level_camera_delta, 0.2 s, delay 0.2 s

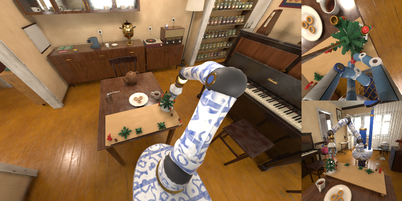R 161 568 565, -18 97 17, 72 24 -66, 20, tips 0 29 102, 11 6 147, -12 5 147. Base. Head -18 47. Camera 778, 0 73 68, 100 0 0

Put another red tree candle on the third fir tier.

R500500500500500500513t500500501i508505499m492505499 B500500500
